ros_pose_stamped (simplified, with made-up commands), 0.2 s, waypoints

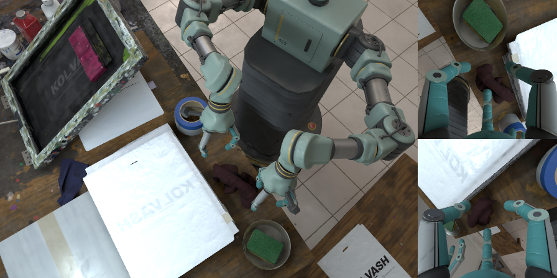R 605 40 145, 31 14 -94, -94 -6 -32, 69, tips 0 -43 146, 37 21 147, -37 21 146. L 633 251 132, 31 0 -95, 94 -14 31, 69, tips 0 43 147, 37 -21 146, -37 -21 146. Camera 901 269 1029, -31 -26 -91, -64 77 0
right_pose: {position: {x: 0.6055, y: 0.0405, z: 0.1454}, orientation: {x: -0.726, y: 0.666, z: -0.067, w: 0.161}}
right_gripper: {position: 0.0695}
right_thumb: {thumb_x: 0.0000, thumb_y: -0.0428, thumb_z: 0.1463}
right_index: {index_x: 0.0370, index_y: 0.0212, index_z: 0.1465}
right_middle: {middle_x: -0.0372, middle_y: 0.0212, middle_z: 0.1465}
left_pose: {position: {x: 0.6330, y: 0.2509, z: 0.1316}, orientation: {x: 0.744, y: 0.649, z: 0.118, w: 0.105}}
left_gripper: {position: 0.0693}
left_thumb: {thumb_x: 0.0000, thumb_y: 0.0428, thumb_z: 0.1466}
left_index: {index_x: 0.0371, index_y: -0.0214, index_z: 0.1461}
left_middle: {middle_x: -0.0368, middle_y: -0.0211, middle_z: 0.1462}

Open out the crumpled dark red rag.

right_pose: {position: {x: 0.6044, y: 0.0402, z: 0.1273}, orientation: {x: -0.719, y: 0.669, z: -0.058, w: 0.178}}
right_gripper: {position: 0.0557}
right_thumb: {thumb_x: 0.0000, thumb_y: -0.0318, thumb_z: 0.1463}
right_index: {index_x: 0.0280, index_y: 0.0162, index_z: 0.1465}
right_middle: {middle_x: -0.0282, middle_y: 0.0162, middle_z: 0.1465}
left_pose: {position: {x: 0.6371, y: 0.2453, z: 0.1171}, orientation: {x: 0.746, y: 0.646, z: 0.117, w: 0.110}}
left_gripper: {position: 0.0556}
left_thumb: {thumb_x: 0.0000, thumb_y: 0.0318, thumb_z: 0.1466}
left_index: {index_x: 0.0281, index_y: -0.0164, index_z: 0.1461}
left_middle: {middle_x: -0.0278, middle_y: -0.0160, middle_z: 0.1462}
